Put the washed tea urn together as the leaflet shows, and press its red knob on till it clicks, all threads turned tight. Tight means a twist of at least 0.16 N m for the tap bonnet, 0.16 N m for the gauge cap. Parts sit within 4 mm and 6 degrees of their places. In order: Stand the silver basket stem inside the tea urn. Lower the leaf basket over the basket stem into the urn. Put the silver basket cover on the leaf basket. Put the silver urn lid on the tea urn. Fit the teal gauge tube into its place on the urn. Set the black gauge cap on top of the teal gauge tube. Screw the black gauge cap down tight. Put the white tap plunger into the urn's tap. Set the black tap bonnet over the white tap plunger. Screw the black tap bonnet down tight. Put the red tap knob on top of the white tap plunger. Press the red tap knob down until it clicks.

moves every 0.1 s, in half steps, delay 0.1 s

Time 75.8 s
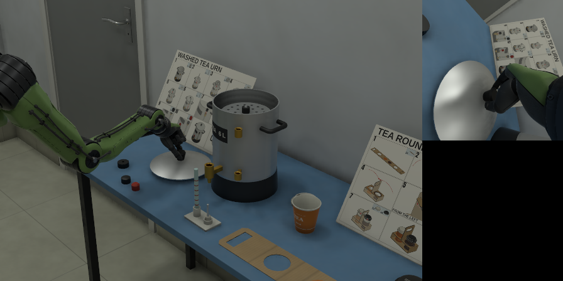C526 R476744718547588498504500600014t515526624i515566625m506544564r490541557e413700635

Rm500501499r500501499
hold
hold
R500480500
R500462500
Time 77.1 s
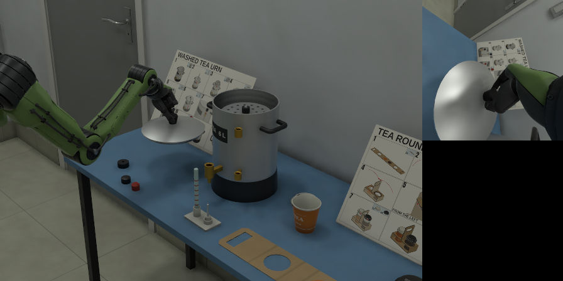C526 R469706719547588502496500600015t515526624i515566625m506544563r490542556e413696642

R473396501501492502500
R478394499
R494396496
R513400489500504500500
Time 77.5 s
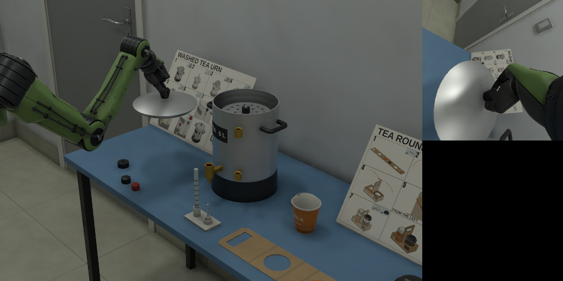C526 R465680719547588503493500600015t515526624i515566625m506544563r490542556e416687650

R541412479500514500500
R564426471500520500500
R579444466497524499500
R588458461500526500500
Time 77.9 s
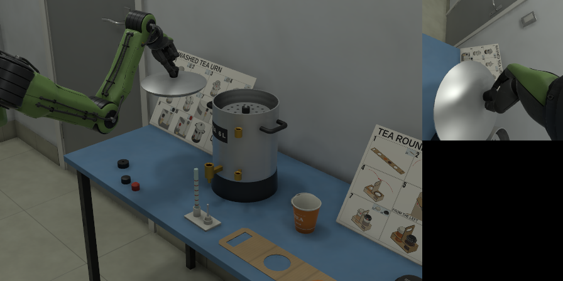C526 R480666712547588495509501600015t515526624i515566625m506544563r490542556e428676652

R592468460500528500500
R594476459500528500500
R597482456500526500500
R597488456499526498500
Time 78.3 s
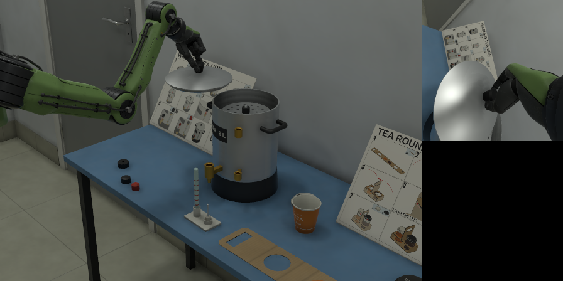C526 R498662704545589487527501596015t515526624i515566625m506544563r490542556e440668647

R595492456501524497500
R594498455501522497500
R591504456499520498500
R583510459500518500500
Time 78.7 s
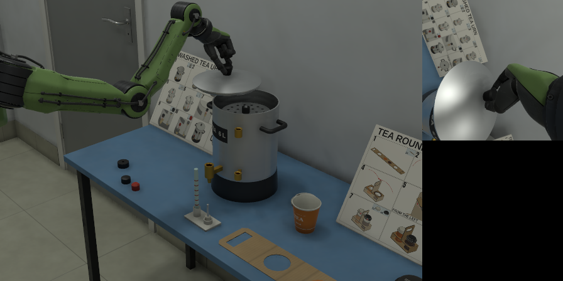C526 R518662694542588479544501590015t515526624i515566625m506544563r490542556e450661641

R559520469500514500500
R536524481501508497500
R514516491
R501504497
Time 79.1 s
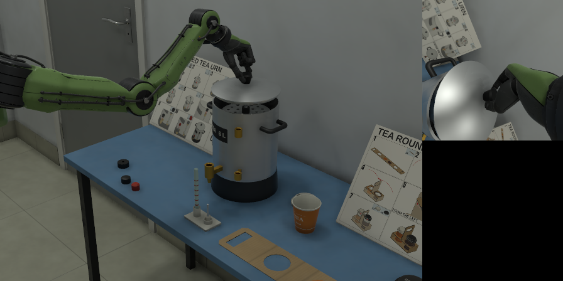C526 R528666689541588476550500587015t515526624i515566625m506544563r490542556e453660637

hold
R498498501500500500500
hold
R500500500
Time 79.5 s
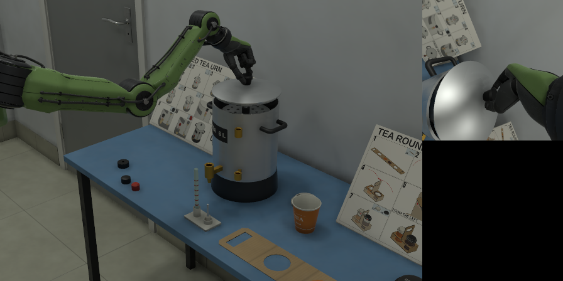C526 R528666689541588477550500587015t515526624i515566625m506544563r490542556e453660637

R497508499
R496520495
R496522495500502500500
R499518496
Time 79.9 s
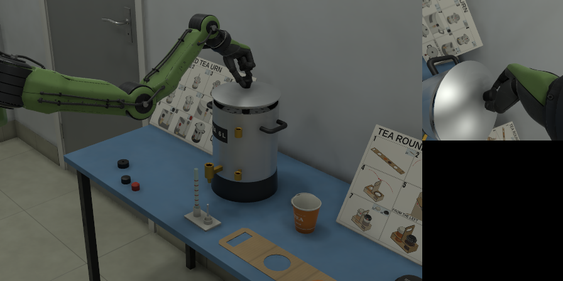C526 R527670689540588476551500586015t515526624i515566625m506544563r490542556e452663636

R500512500
R498512501
R498512501
R498510501
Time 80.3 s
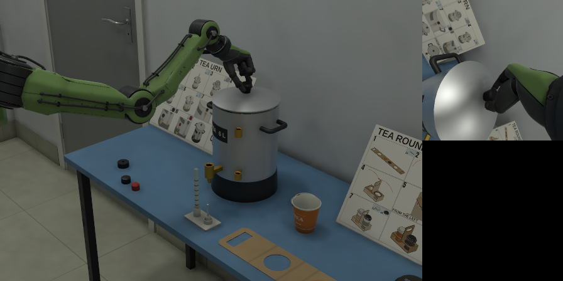C526 R528673689540588476551500586015t515526624i515566625m506544563r490542556e451665635

R497506499
hold
hold
R500500500
Rt501513497i502487496r500501500
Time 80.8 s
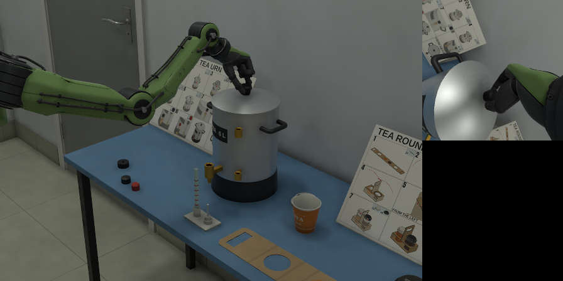C526 R527674688540588476551500586016t515525624i515567626m506544563r490543556e451665635

Rt500505499i501495499r500501500
Rt500499500i500501500r500499500
Rt500498500i500502500r500499500
Rt500497500i500503500
Rt500496500i500504500
R500500500t500494500i500506500m500499505r500499504
Rt500497500m500500506r500498506
Rm500500506r500499508
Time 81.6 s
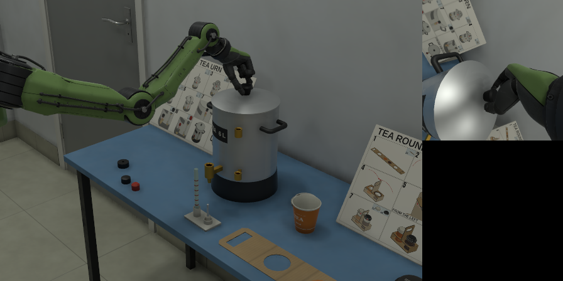C526 R527674688540588476551500586025t515519624i515574626m506544567r490541559e451665635

Rm500500506r500499506
Rm500499505r500500504
hold
Rm500500502
